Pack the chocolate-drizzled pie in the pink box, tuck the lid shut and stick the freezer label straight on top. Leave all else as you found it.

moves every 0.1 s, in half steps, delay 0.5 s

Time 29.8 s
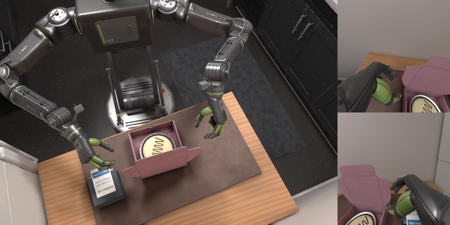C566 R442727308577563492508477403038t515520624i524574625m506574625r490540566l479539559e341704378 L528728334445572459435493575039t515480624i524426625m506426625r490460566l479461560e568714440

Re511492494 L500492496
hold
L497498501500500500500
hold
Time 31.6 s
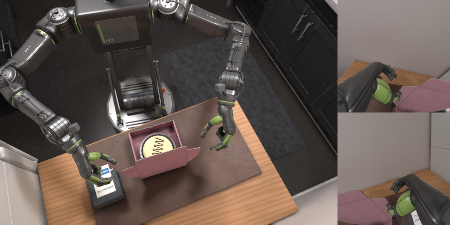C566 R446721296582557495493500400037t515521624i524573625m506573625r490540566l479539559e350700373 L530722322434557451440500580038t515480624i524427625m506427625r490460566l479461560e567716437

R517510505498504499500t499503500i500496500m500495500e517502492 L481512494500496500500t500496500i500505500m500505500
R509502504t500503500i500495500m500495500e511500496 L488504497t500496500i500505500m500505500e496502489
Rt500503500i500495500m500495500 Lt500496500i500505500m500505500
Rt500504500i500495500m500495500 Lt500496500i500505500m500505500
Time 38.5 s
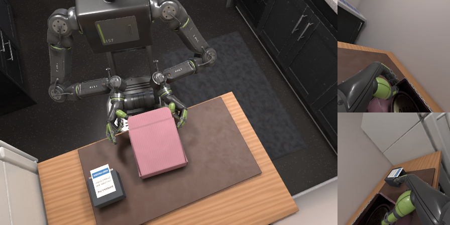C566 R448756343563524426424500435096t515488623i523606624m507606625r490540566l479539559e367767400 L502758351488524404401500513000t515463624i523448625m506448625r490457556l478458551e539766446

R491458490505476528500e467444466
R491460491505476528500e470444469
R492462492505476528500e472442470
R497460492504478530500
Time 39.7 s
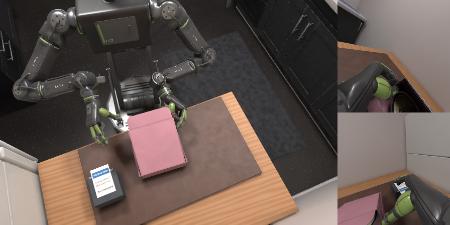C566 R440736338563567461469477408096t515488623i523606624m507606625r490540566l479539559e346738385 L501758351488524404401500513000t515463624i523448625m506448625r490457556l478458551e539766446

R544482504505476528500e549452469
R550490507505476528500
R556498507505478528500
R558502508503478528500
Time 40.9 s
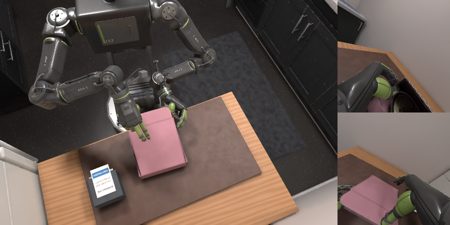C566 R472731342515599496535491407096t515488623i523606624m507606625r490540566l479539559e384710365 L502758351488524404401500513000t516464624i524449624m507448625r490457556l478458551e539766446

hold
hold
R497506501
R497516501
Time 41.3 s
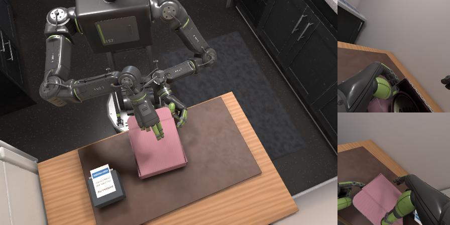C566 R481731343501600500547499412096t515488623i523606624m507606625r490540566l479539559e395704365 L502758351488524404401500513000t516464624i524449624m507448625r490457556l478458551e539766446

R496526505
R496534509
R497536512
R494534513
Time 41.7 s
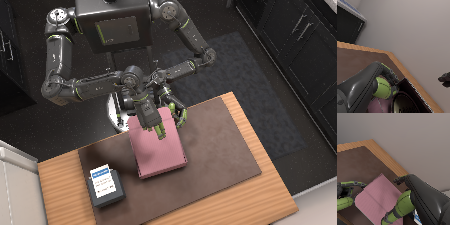C566 R482731343500600500548500412096t515488623i523606624m507606625r490540566l479539559e395704365 L502758351488524404401500513000t516464624i524449624m506448625r490457556l478458551e539766446

R494530513t501500500
R494528515498498499500
R494526515496498498500t501500500
R492526514496500498500t501500500
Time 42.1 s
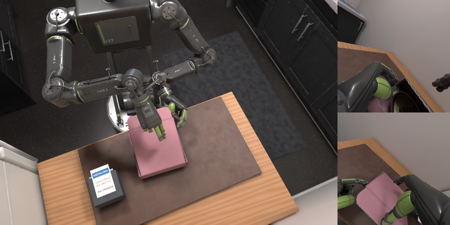C566 R481738344500600500547500412096t514488623i523606624m507606625r490540566l479539559e394708365 L502758351488524404401500513000t516464624i524449624m506448625r490457556l478458551e539766446

R492522514495500498500
R494518515493500495500
R495514511493500495500
R495508507495500498500
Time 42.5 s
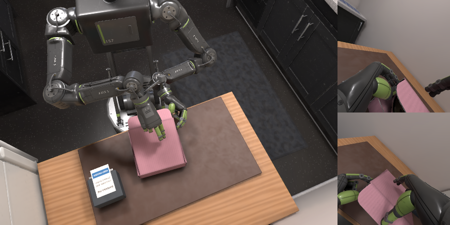C566 R481744346501600499548499412096t515488623i523606624m507606625r490540566l479539559e393712366 L502759351488524404401500513000t515464624i524449624m506449625r490457556l478458551e539766446

hold
Rt500503501
Rt499503501
hold
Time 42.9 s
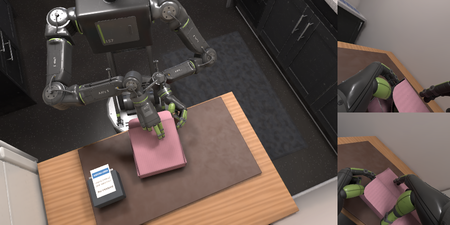C566 R480749349503600496548495412096t516486622i523606624m507606625r490540566l479539559e391715366 L502758351488524404401500513000t515464624i524449624m506449625r490457556l478458551e539766446

Lt502493498i498504498m500501499
Rt499504501 L497496503t501498500i499501500m500501500
L497494503t500501500i500499500m500499500
Lt500503500i501497500m500497500
Rt499504501 L499496502t500505500i501496500m500495500
Rt499504501 Lt500509500i501489500m500488500r500502504l500501502
Rt499502500 Lt500505500i500490501r500501504l501502505
Rt499500499 L497498501t500502500r500502507l500501504
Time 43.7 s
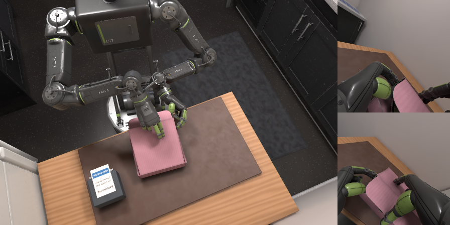C566 R480750349503600494548493412096t516486622i523606624m507606625r490540566l479539559e390716366 L501758351488524404401500513001t515464624i523448625m506448626r490457556l478458551e539766446

Rt499498499 L497496501t500499500
Rt500497499 Lr500500503l500500502
L498496505r500500502
L496496514r500500502
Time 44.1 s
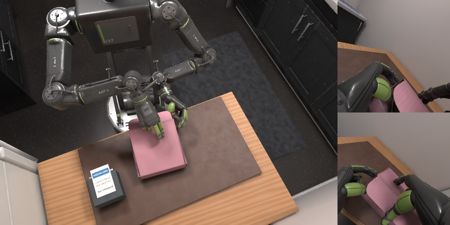C566 R480750349503600494548493412096t515488622i523606624m507606625r490540566l479539559e390716366 L502758351487524404401500513016t515471624i524440625m506439625r490458558l478459553e539766446

Rt499500500 L494496524l500500502
L496496533r500500502
L503496538r500500501
L520496539e515500546
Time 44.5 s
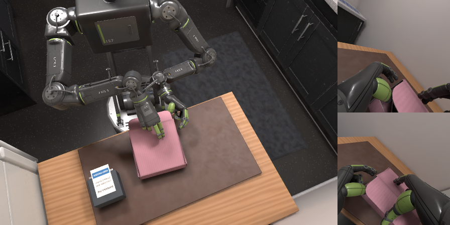C566 R480750349503600494548493412096t515484621i523606624m507606625r490540566l479539559e390716366 L502758351487524404401500513021t515471624i524436625m506435625r490459564l478460557e539766446

Re498494499 L535494535l501501501e523490552
L534494526e531480538
L528494515
R497500501 L515496506
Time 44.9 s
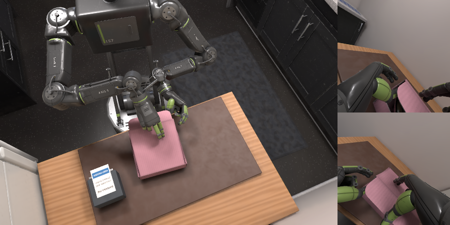C566 R480750349503600494548493412096t515483620i523606624m507606625r490540566l479539559e390716366 L502757358487524404401500513021t515471624i524436625m506435625r490460566l478460559e541766450

hold
hold
hold
hold
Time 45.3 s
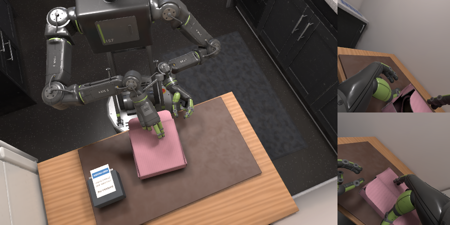C566 R480750349503600494548493413096t514483620i523606624m507606625r490540566l479539559e390715366 L508756363487524404401500513021t515471624i524436625m506435625r490460566l479461560e545764458

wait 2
L497500501
hold
L499498502
hold
L502496496503502499500t500495500i500505500m500505500
L507498490503508497500
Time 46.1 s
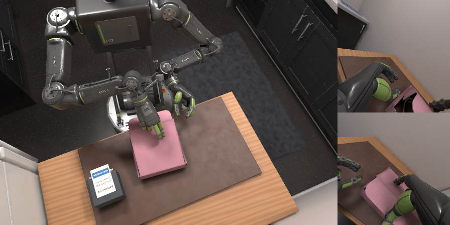C566 R480750349503600494548493412096t514483620i523606624m507606625r490540566l479539559e390716366 L510756363487524404401500513021t515471624i524436625m506435625r490460566l479461560e547762459

L517496477508516497500t500495500i500505500m500505500
L527496464512524497500t500496500i500506500m500505500
L534494454516528494500t500496500i500505500m500505500
Rt500501500 L537494451517532492500t500496500i500506500m500505500e558420497
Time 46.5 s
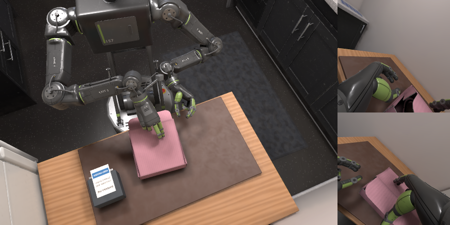C566 R480750349503600494548493412096t514483620i523606624m507606625r490540566l479539559e390716366 L510757363487525404401500513020t515471624i524436625m506435625r490460566l479461560e547762459

L538492449518534493500t500496500i500506500m500506500e553418495
L536494448518534493500t500496500m500505500e541426492
Rt500501501 L531494444517534492500t500495500i499503499
L524496441515534491500t500497499i499503499m500502499
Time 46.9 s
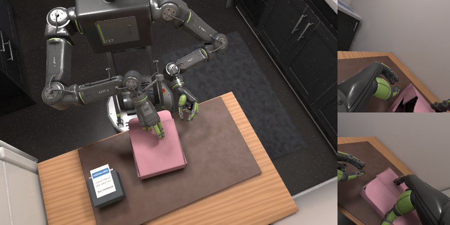C566 R480750349503600494548493412096t514483620i523606624m507606625r490540566l479539559e390716366 L513757358477530407403501524009t515465624i524442626m506441626r490460566l479461560e554755459

L515498437514534489500t500493498i499503499m500504498r500500498l500500498
L510500432513534486500t500494498m500503498r500500497l501500497
Rt500501500 L506500431513534486500t500496499i499502499m500502499r500500497
L505500430513534486500t500497499r500500497l500499498
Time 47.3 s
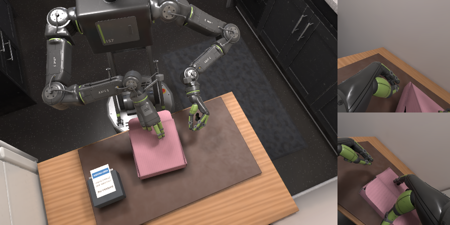C566 R480750349503600494548493413096t514483620i523606624m507606625r490540566l479539559e390716366 L521757347458543420412501547000t515461624i524449626m506448626r490460566l479461560e564739458

L503500429513534486500r500499498
L500500430511534485500l500499499
L491504431511534485500r500499499l500500499
L477510433508534486500
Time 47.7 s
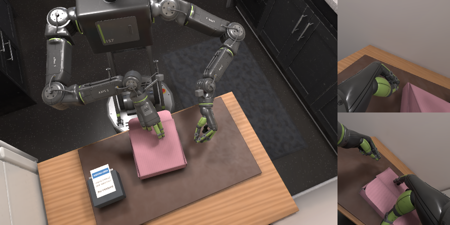C566 R480750349503600494548493412096t515483620i523606624m507606625r490540566l479539559e390716366 L524757334444555438427501568000t515458624i524450626m506450625r490460564l479461558e566732449

L454516436506536487500
L436524437503536488500
L421530441502534490500
L413532449502528490500e408508416
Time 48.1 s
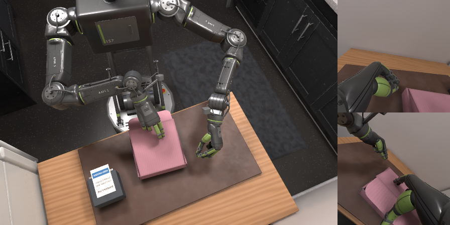C566 R480750349503600494548493412096t515483620i523606624m507606625r490540566l479539559e390716366 L525759319437566459446501584000t515459624i524450625m506450625r490459562l479460556e563724433

L407532459501520492500e414502432
L402532470500512496500
Rt499502501 L407528483
L422524494
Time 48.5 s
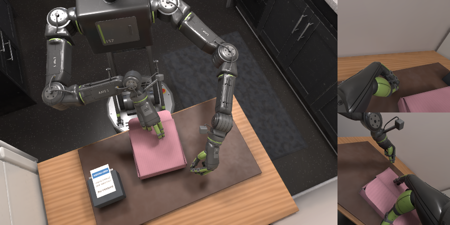C566 R480750349503600494548493412096t515483620i523606624m507606625r490540566l479539559e390716366 L517763305435573480471500596000t515459624i524450625m506450625r490459561l478460555e551725414

R499500502498500499500 L445514502
R498502499496502498500 L467506511
R500506496495502496500 L485502515
R501510492492502494500 L495498511
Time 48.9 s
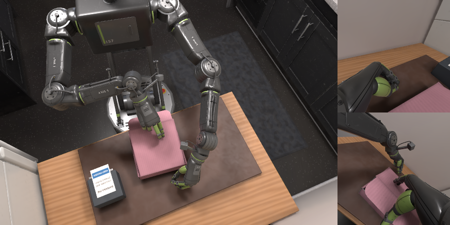C566 R480750349503600494548493412096t515483620i523606624m507606625r490540566l479539559e390716366 L494771295436576492488500599000t515459624i524449625m506450625r490459561l478460555e530728398

R500512489489502495500
R499514488487502494500 L498498504
R499514487486502492500 L498498504
R502514486484500491500t499503501
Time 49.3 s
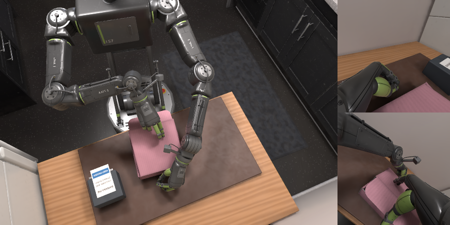C566 R480750349504600493547492412096t515483620i523606624m507606625r490540566l479539559e390716366 L484774295436576492487500599000t515459624i524450625m506450625r490459561l478460555e529729398

R502514486486500492500
R501514487489500495500
R501514487491500496500
R502514486493500495500
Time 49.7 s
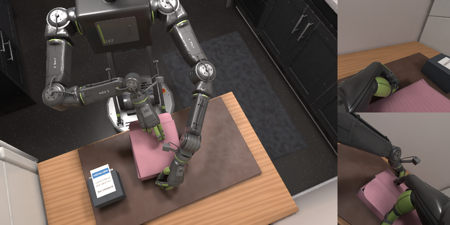C566 R480753346508598484545482413096t515481619i523606624m507606625r490540566l479539559e389719366 L484774296436576492487500599000t515458624i524449626m506450625r490459561l478460555e530730399

R501512487495500496500
R500506491r500501501
R500502496498500499500
hold
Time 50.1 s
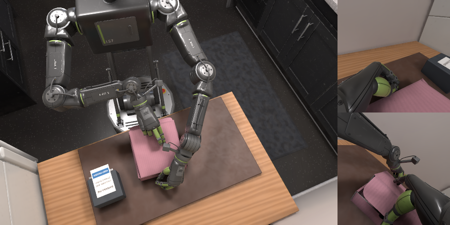C566 R481756343513596475544472415096t515481619i523606624m507606625r490540566l479539559e388723367 L484774296436576492487500599000t515458624i524449626m506450625r490459561l478460555e530730399

Rt498503501
hold
hold
Rt500507504i500486501m500488500
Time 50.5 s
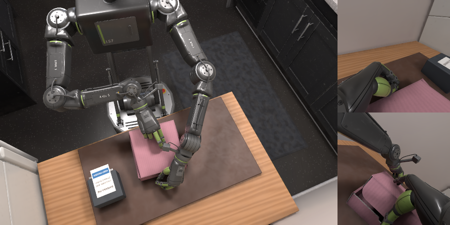C566 R482759340514595473543469415096t515481619i523606624m507606625r490540566l479539559e387724367 L484774296436576492487500599000t515458624i524449626m506450625r490459561l478460555e530730399

R498500499t501508504
R498502499502500501500i500495500m500489500
Rt500509503i500501501m500504500r500500499
R498502504500500500500t499512504i500500502m500503501r500500497l500500498
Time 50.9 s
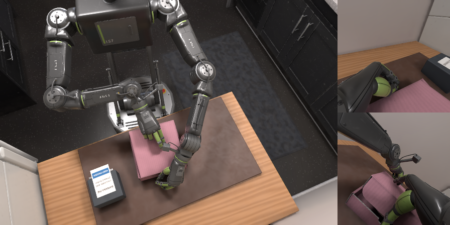C566 R482759340514595472543469415096t514482619i523606624m507606625r490541566l479539559e387724367 L484774296436576492487500599000t515458624i524449626m506450625r490459561l478460555e530730399

R496502505496500498500t499510503i500498501m500502500
R494502508495500498500t499508502i500493501m500497500r500500497l500500497
R493502512493500497500r500500497e493502501
R493500510493500497500i499492501r500500497l501501498
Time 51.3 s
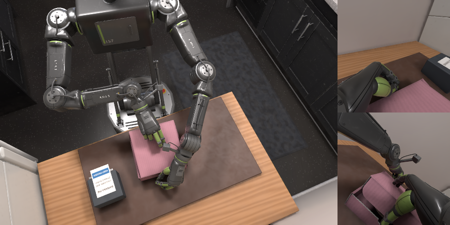C566 R482759339514595473543469415096t515486622i524597625m507596625r490541566l479539559e387724367 L484774296436576492487500599000t515458624i524449626m506450625r490459561l478460555e530730399

R496498509495500496500r500501498
Rm500498500r500501498l500501499
Rt500503501
Rl500500499
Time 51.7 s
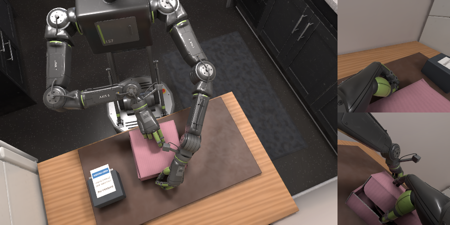C566 R481759340515594470543467416089t515495625i524599626m507599625r490541563l479539557e386725368 L484775296436576492487500599000t515458624i524449626m506450625r490459561l478460555e530730399

Rt500504501i500493501
hold
R498500499505500504500
R500502496510500507500i500495500
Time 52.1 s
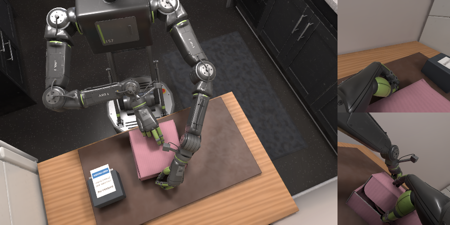C566 R481760342518593467542462417086t514495625i523597626m507597626r490541561l479540555e385726368 L484775296436576492487500599000t515458624i524449626m506450625r490459561l478460555e530730399

R501504494517500510500
R501508492521500512500
R501508492519500511500m500499500
R501504494515500506500t500507501
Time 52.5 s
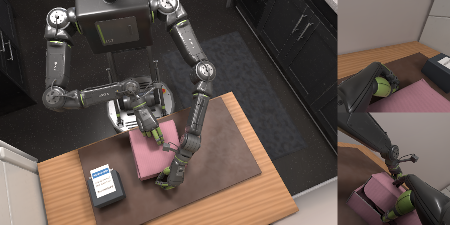C566 R481760341517593467542463417085t514495625i523596626m507596625r490541560l478540554e386725368 L484775296436576492487500599000t515458624i524449626m506450625r490459561l478460555e530730399

R499502497509500504500t500510501m500498500r500501499
Rt500511501m500498500r500501498l500501499
Rt500512501i500497500m500496500l500501498
R499502497t500512501i500496500m500495500r500501498
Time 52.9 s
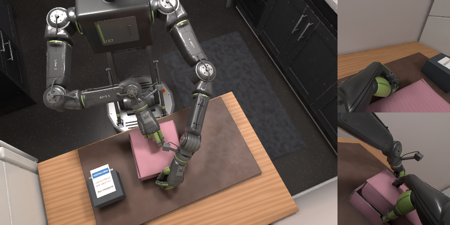C566 R481761341512597478544475414083t515495625i523592626m507595626r490541560l479540554e388724367 L484774296436576491487500599000t515458624i524449626m506450625r490459561l478460555e530729399

hold
hold
hold
R497502501503500503500r499500499l500500499
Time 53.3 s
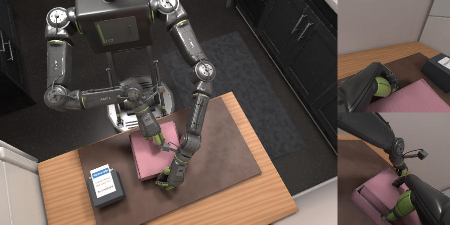C566 R481761341509598484545482413081t516497625i523592626m506595625r490542558l478541553e389723367 L484774296436576492487500599000t515458624i524449626m506450625r490459561l478460555e530729399

R497504501507500505500t499507501i500499501m500498500r500499501l500500501
R498506504510500507500t499500500i500504500m500501500r500498504
R498510505516500509500t499496499i500507500m500504500r500499506l500499505
R498508504517500510500t499496499i501507499m500504500r500499504
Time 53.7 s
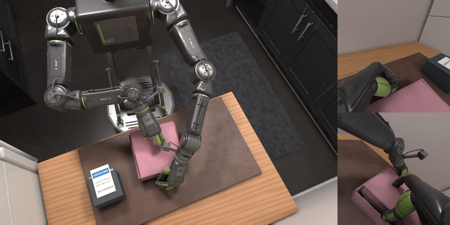C566 R482761340509598484545481413079t516499625i523591625m506594625r490543557l478541552e389723367 L484774296436576492487500599000t515458624i524449626m506450625r490459561l478460555e530729399

R498506504518500508500i501505499m500504500
R499506506516500507500i500501500r500500502l500500502e516488498
R500506504516500509500r500500502
R498502504512500507500r500500502
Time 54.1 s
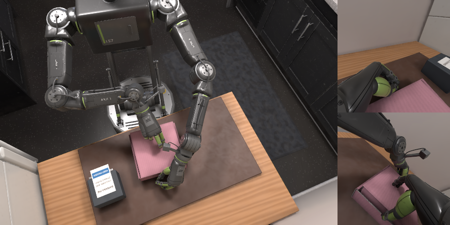C566 R481762341506599488545486412082t516497625i523594626m506596625r490541559l478541553e390722367 L484774296436576492487500599000t515458624i524449626m506450625r490459561l478460555e530729399

R498502504507500503500r500500502l501500501
R498504504504500502500m501499501
Rr500499501
Rm501498502l500499501
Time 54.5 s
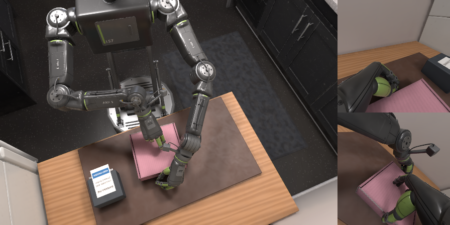C566 R481764342499600502546502411090t515495624i524599625m506600625r490541564l478540558e393720367 L484775296436576492487500599000t515458624i524449626m506450625r490459561l478460555e530729399

hold
Rt500507500i500494500m501493501 L499496502
R498500504t500513500i500488500m501488500 L503494497
R496490505t500513500i500489500l501500500 L510490491
R490478502498504499500t500513500i500489500m500488500 L523484488
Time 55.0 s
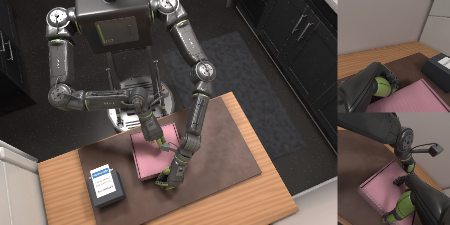C566 R481764342498600504545505411090t515494624i524599625m506601625r490540566l478540559e394720367 L484774296436576492487500599000t515458624i524449626m506450625r490459561l478460555e530729399

R485466500493510497500t500513500i500489500m500488500 L537478490
R476464500485516494500t500506500i500489500m500488500 L552472501
R469466502480520491500t500503500i500495500m500495500 L564468513
R461474500476520490500t500502500i500497500m500495500 L566468523
R453478497474518491500t500501500m500498500 L562468527501500498500e541484520
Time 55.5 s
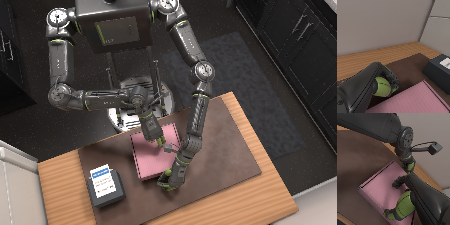C566 R481763343497600505545506411066t515507624i523587626m507590625r490540566l479539559e394719367 L486774295436576492487500599000t515458624i524449626m506450625r490459561l478460555e529729398

R443484490470510489500t500506499i500496499m500496499r500501498l500500499 L553468528501498498500e543480521
R436488487468502488500t500501500i500498500m500499500r500501500l500499500 L546466529499498497500
R429492486465498489500t500505500i500497500m500497500r500500499l500500499e417506509 L541464531500496496500
R428492486465496489500t500499500i500502500m500500501r500500501l500500501e417504516 L539464530502496496500
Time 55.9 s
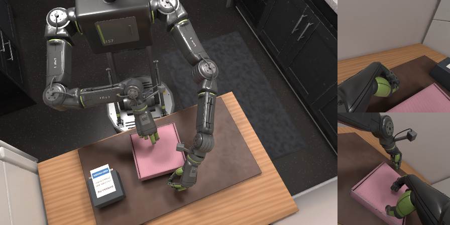C566 R476756342503600493534492406046t515516624i523576626m507579625r490540566l479539559e390717366 L498768295436576492487500599000t515458624i524449626m506450625r490459561l478460555e532727399

R427494481466496487500t500499500 L536468531501496498500
R426500478466496487500m500501500 L531470533501498498500
R423510472464498488500 L522474534502498496500
R419518466464498488500e412522546 L512478536500498496500
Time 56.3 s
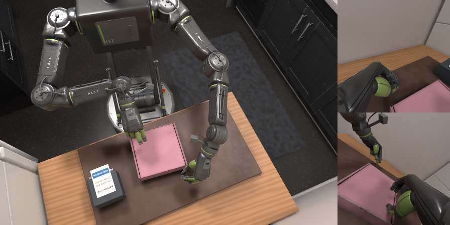C566 R464752338510595470526468409040t515519624i523573625m507575625r490541565l479539559e378719367 L510762301437577491486500599000t515458624i524449626m506450625r490459561l478460555e542724405

R416524463466496487500e416518552 L503484538500500496500
R415526460466496487500e426518555 L498486539502500496500
R417526459465496489500e440520552 L499486537502500496500
R425524462467496490500e455516543 L501488533
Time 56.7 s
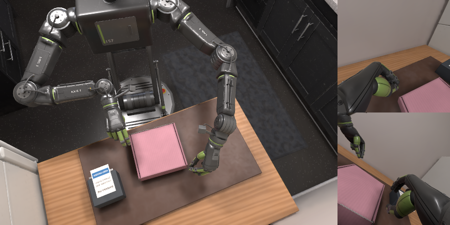C566 R448752333519582446525443421041t515519624i523575625m507575626r490540566l479539560e358721372 L518756307439579490483500599000t515458624i524449626m506450625r490459561l478460555e551720412

R442520472475498491500 L499492526501502498500
R463512484483498495500 L499494517
R484504493 L500496509501500498500
R495498498
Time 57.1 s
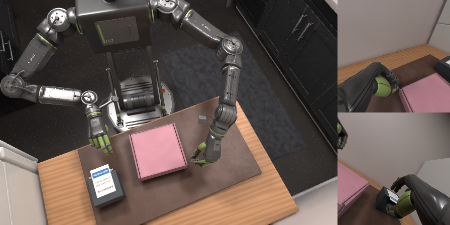C566 R431757324527564428521423439041t515519624i523575625m507575625r490540566l479539560e340726383 L519752315442581489482500598000t515458624i524449626m506450625r490459561l478460555e557718419

hold
hold
L497498503
hold
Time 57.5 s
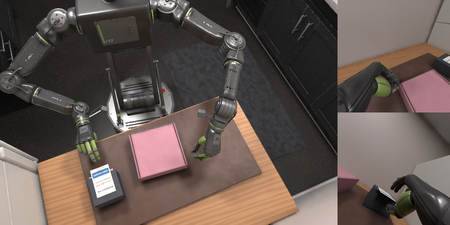C566 R420760318531550419518414453041t515519624i523575625m507575625r490540566l479539560e333729390 L520751319443582490482500598000t515458624i524449626m506450625r490459561l478460555e560717423

R501498503
R502496501
hold
hold
hold
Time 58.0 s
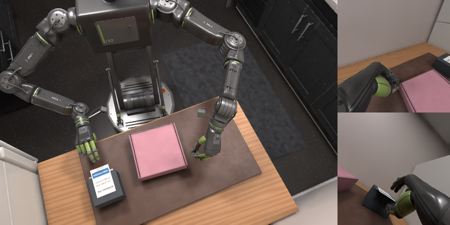C566 R420760318531550419518413453041t515519624i523575625m507575625r490540566l479539560e333729391 L520751320444582490482500598000t515458624i524449626m506450625r490459561l478460555e560716424

R502502496496500498500t500505500i500496500m500495500
R503504488495500498500
R505510478493500497500i500496500m500495500
R507512470491500496500t500503500i500496500m500495500
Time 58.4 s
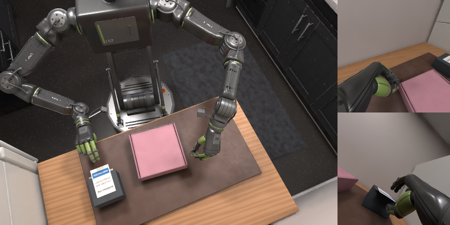C566 R420760318531550419518413453041t515519624i523575625m507575625r490540566l479539560e333729390 L520751320444582490482500598000t515458624i524449626m506450625r490459561l478460555e560716424

R508510466491500496500t500503500i500496500m500495500
R509504469493500497500t500503500i500496500m500495500
R509500475t500503500i500496500m500495500
R507498479t500503500i500496500m500495500e517498486
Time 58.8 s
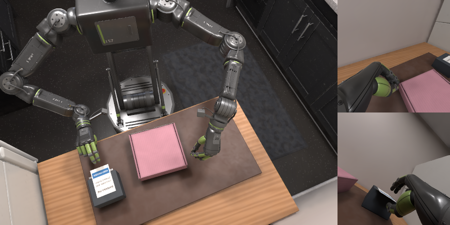C566 R420761316532547418517412456033t515523624i523572625m507571625r490540566l479539560e334730390 L520751320444582490482500598000t515458624i524449626m506450625r490459561l478460555e560716424

R504498486t500504500i500496500m500494500
R501498492t500504500i500496500m500494500
Rt500504500i500496500m500494500
Rt500504500i500496500m500494500
